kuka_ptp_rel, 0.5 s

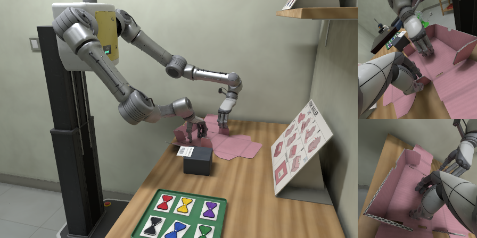R joints 40 17 -83 87 18 -43 39, 507 107 818, 1 0 -100, 56 83 1, 59, tips 12 13 134, 25 88 136, 7 89 135, -11 89 131. L joints 44 21 -24 50 72 -90 -98, 648 212 859, 0 0 -100, 36 93 0, 17, tips 16 -34 134, 25 -66 136, 6 -68 135, -11 -67 131. Torso joints 901. Base. Camera 667 -1251 1430, -17 92 -35, 98 18 -1

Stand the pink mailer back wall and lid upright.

R: GRIP(45.0)
R: SET_index({index_x -0.3, index_y -1.4, index_z -0.9})
L: PTP_REL {A1 0.27, A2 -0.23, A3 -0.14, A4 -1.10, A5 0.01, A6 0.39, A7 -0.67}
L: GRIP(5.7)
L: SET_thumb({thumb_x 0.1, thumb_y -8.5, thumb_z -2.2})
L: SET_index({index_x -0.3, index_y 4.4, index_z -1.8})
L: SET_middle({middle_x 0.0, middle_y 2.3, middle_z -1.1})
L: SET_ring({ring_x 0.0, ring_y 3.7, ring_z 0.0})
